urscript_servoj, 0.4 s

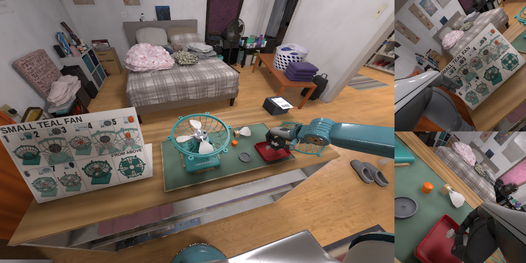R joints 99 89 -118 111 53 -33 43, 446 -452 56, -1 0 -100, 100 0 -1, 0, tips 18 39 107, 19 53 108, 7 44 65. L joints -6 63 68 138 89 -111 24, 300 427 317, 0 0 -100, -100 0 0, 96, tips 15 12 123, 21 -106 124, 4 -106 125. Torso joints 274. Base. Head -14 46. Camera 159 -20 550, 68 -17 -72, -25 -97 0
servoj([1.7306, 1.5551, -2.0647, 1.9305, 0.9180, -0.5711, 0.7479]) # right
rq_move(255) # right
set_thumb([0.018, 0.039, 0.107]) # right
set_index([0.019, 0.053, 0.108]) # right
set_middle([0.007, 0.044, 0.065]) # right
servoj([-0.0962, 1.1081, 1.1945, 2.4042, 1.5550, -1.9421, 0.4240]) # left
rq_move(0) # left
set_thumb([0.015, 0.012, 0.123]) # left
set_index([0.021, -0.106, 0.124]) # left
set_middle([0.004, -0.106, 0.125]) # left
set_torso([0.274])
set_base([0.000, 0.000, 0.0000])
set_head([-0.2501, 0.7993])

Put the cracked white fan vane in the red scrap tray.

servoj([1.6509, 1.4951, -2.0959, 1.8787, 0.7744, -0.4876, 0.9006]) # right
set_thumb([0.018, 0.043, 0.105]) # right
set_index([0.020, 0.050, 0.106]) # right
set_base([0.000, 0.000, 0.0001])
